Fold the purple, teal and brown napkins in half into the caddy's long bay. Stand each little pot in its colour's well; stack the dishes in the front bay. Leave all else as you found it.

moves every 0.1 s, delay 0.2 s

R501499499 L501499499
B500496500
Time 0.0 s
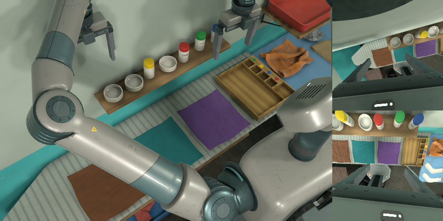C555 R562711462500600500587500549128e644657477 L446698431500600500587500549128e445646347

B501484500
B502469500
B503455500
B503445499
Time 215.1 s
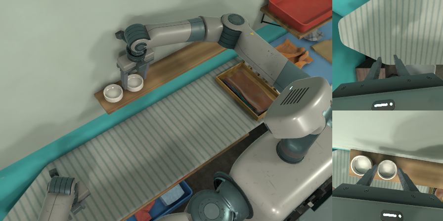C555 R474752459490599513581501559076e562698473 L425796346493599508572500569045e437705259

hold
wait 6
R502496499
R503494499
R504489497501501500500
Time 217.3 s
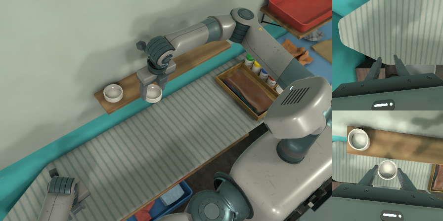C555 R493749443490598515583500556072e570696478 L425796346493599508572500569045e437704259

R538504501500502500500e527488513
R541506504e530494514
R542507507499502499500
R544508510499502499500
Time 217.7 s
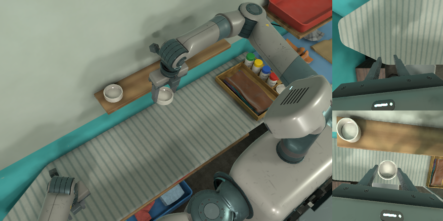C555 R504750442490598515584500554072e577693482 L425796346493599508572500569045e437704259

R545509512
R547510514500502500500
R548511515
R549511517500502500500
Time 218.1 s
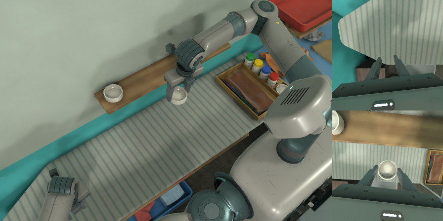C555 R517753445490598515585500552072e589694486 L425796346493599508572500569045e437705259

R550512519
R551512521500502499500
R552513522
R552514522500502499500
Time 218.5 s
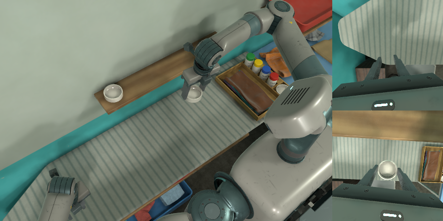C555 R533757451490598515586501551072e605697491 L425796346493599508572500569045e437705259

R553515523500502500500
R553515524500502500500e565509500
R553515525500502500500e568508496
R553515525
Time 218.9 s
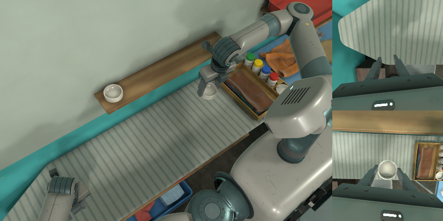C555 R549762458491598515587500549072e624701493 L425796346493599508572500569045e437705259

R553516525500502500500
R553516525
R553516524501502499500
R552516524501502499500
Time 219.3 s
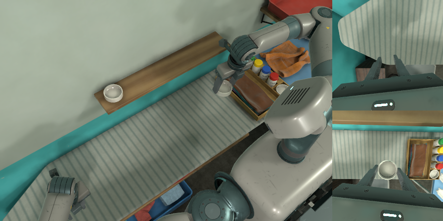C555 R566767466491598515588501547072e646704491 L425796346493599508572500569045e437705259

R551516523501502499500
R550516522500502500500
R549516521500502500500
R548516520500503500500
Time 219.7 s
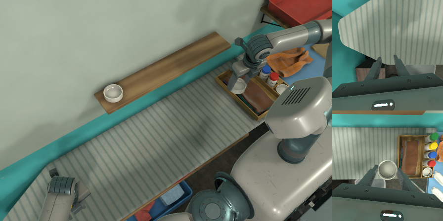C555 R582773473492598516589500546072e667707484 L425796346493599508572500569045e437705259

R547516519
R546517518500502500500
R545517517500502500500
R546518516501503500500
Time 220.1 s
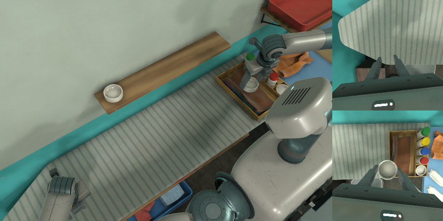C555 R599779481492598516590500543072e689707472 L426796346493599508572500569045e437705259

R546518514501503500500
R546518514501503500500
R546519514500503500500
R545520515500503500500
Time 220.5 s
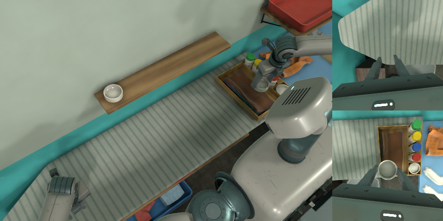C555 R611784485492598516591500541072e699706464 L426796346493599508572500569045e437705259

R544522515500503500500
R543522516
R541523517501502500500
R540524518500502499500
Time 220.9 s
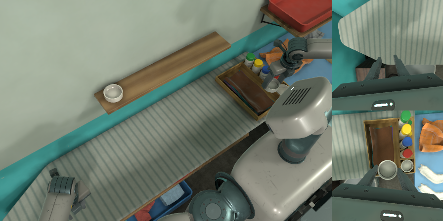C555 R626791490493598516593501538072e708704454 L426796346493599508572500569045e437705259

R537525518
R534525519
R530525518501501500500
R526524517
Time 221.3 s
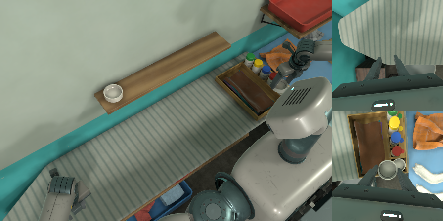C555 R638799496494599516593500536072e712702448 L426796346493599508572500569045e437705259

R522523514
R518520511
R514516509
R509511507
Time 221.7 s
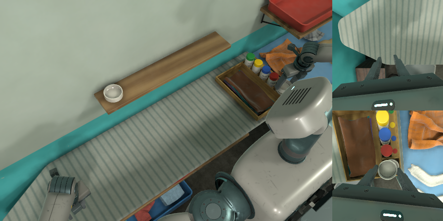C555 R646807501494598517593500536072e713702447 L426796346493599508572500569045e437705259

R506507504
hold
R502501500
hold
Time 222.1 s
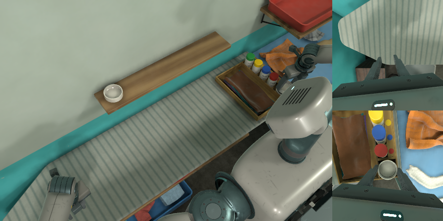C555 R649812504494598517593500536072e712702448 L426796346493599508572500569045e437705259

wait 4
R499499499
hold
hold
hold
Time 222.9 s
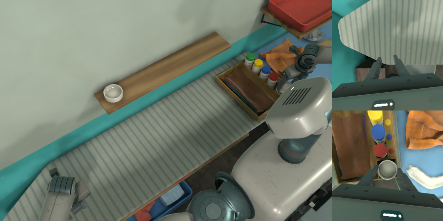C555 R649812504494598517593500536072e712702448 L426796346493599508572500569045e437705259

hold
R500500499
R501501498
R501502498
R501502499
R500502499
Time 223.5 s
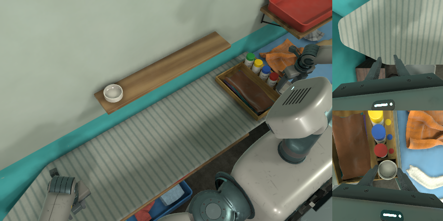C555 R649812503494598517593500536072e712702448 L426796346493599508572500569045e437705259

R500502500
R500502499
R501502499
R501502499
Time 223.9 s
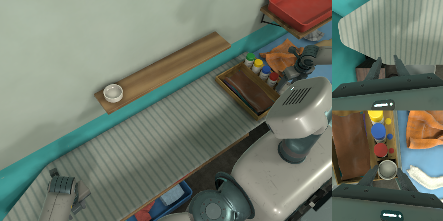C555 R649813503494598517593500536072e712702449 L426796346493599508572500569045e437705259

R501503499
R500503499
R500503499
R500502499
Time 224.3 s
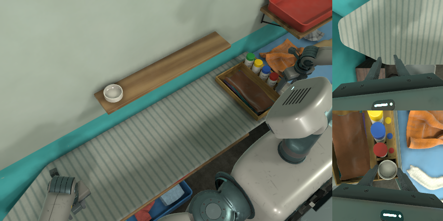C555 R649814503494598517593500536072e712703449 L426796346493599508572500569045e437705259

R500502499
hold
R500499499
hold
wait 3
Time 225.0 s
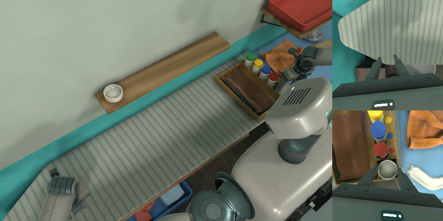C555 R649815503494598517593500536072e711703449 L426796346493599508572500569045e437705259

hold
R501499499500500500512
hold
hold
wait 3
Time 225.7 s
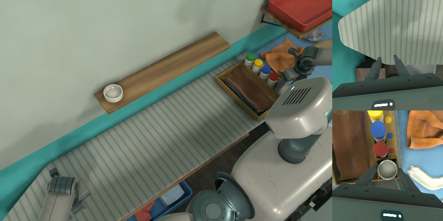C555 R649815503494598517593500536084e711703449 L426796346493599508572500569045e437705259

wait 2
R500497500
R500494499
R501487498
R501481497
R501475497499499500500
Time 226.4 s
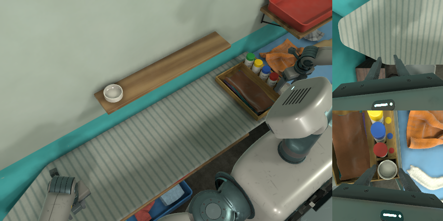C555 R649814503494598517593500536084e712703449 L426796346493599508572500569045e437705259

R499471496
R494468495
R486467492500498500500
R474468487500497500500
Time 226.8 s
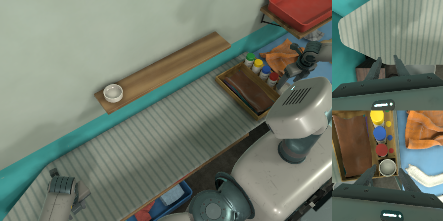C555 R649806503493598516593500536084e713701447 L426796346493599508572500569045e437705259

R464469482500497500500
R454471478500496500500
R447472475500496500500
R443474474500496500500
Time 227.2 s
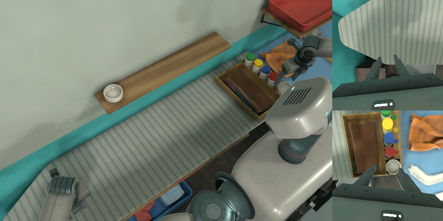C555 R641796499493598516592500539084e714700446 L426796346493599508572500569045e437705259

R441475473500496500500
R443476474500496500500
R446476475
R449477477500497501500
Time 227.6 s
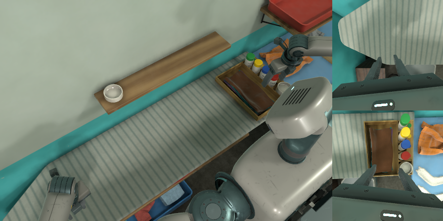C555 R623788491493598516590500543084e708703454 L425796346493599508572500569045e437705259

R450477477499497501500e459509536
R450477478
R450477478500497500500
R450478478500497500500
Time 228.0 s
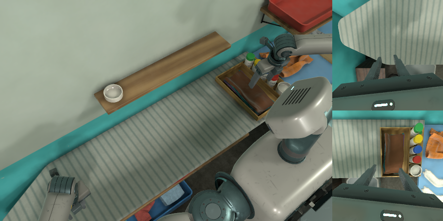C555 R606781484492598516589500546084e697708465 L426796346493599508572500569045e437705259

R449479478500497500500
R449479478
R448479478500498500500
R448480478500497500500
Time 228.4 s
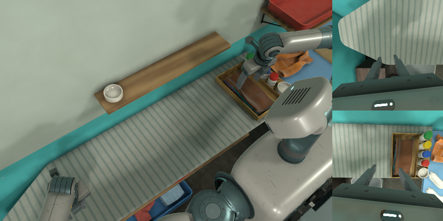C555 R589774477492598515588500548084e681710477 L425796346493599508572500569045e437705259

R448480479e434496526
R448480479
R448480479500498500500
R448481479
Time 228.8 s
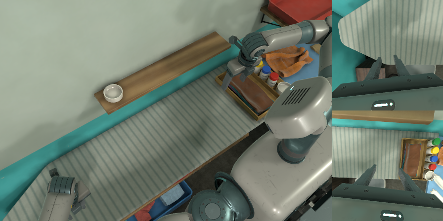C555 R570767470492598515586500550084e655710489 L425796346493599508572500569045e437705259

R447482480500497501500
R447482480
R447482480500498501500
R448483480500498500500
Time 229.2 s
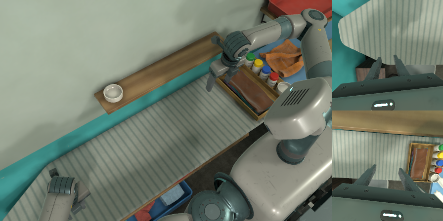C555 R555762464491599515585500552084e638708492 L425796346493599508572500569045e437706259

R448484480500498500500
R447484481500498501500
R447484482500498501500e443478491
R447484483500498501500e447471489
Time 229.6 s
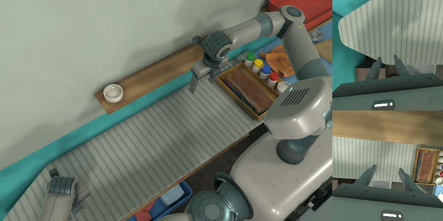C555 R538757458491599515584499554084e617705493 L425796346493599508572500569045e437706259

R447484484e449470487
R447485484500498501500e448480484
R447485484
R446485484500498501500
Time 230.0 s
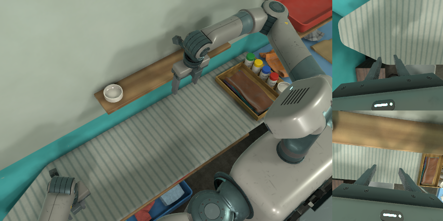C555 R520752453491599514583500555084e599697490 L425796346493599508572500569045e437705259

R445485484
R443485485500498501500
R442485485
R442485487
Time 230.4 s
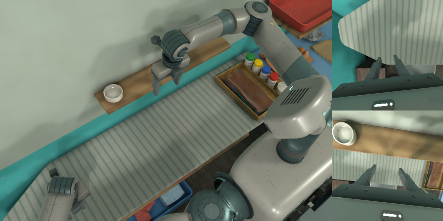C555 R502747448491599514582500557084e582693484 L425796346493599508572500569045e437705259

R443486488500499501500
R444488491501499501500
R445490493
R448493496501499501500
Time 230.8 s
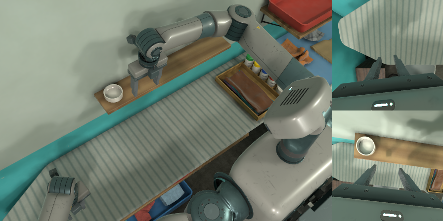C555 R483743444491599513581500558084e566690475 L425796346493599508572500569045e437705259

R452496499e465495467
R459502502
R466508505
R473512506
